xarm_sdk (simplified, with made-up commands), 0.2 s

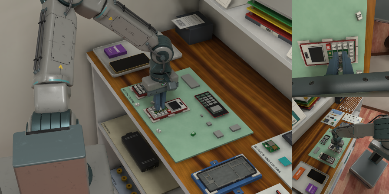R 381 -337 42, 0 0 -100, -28 96 0, 8. Base. Camera -817 -54 1094, 76 -15 -64, -19 -98 0
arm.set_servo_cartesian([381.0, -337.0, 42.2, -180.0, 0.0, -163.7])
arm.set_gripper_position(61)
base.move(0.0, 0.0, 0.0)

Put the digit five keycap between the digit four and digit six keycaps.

arm.set_servo_cartesian([380.1, -336.9, 39.1, -180.0, 0.1, -163.5])
arm.set_gripper_position(45)
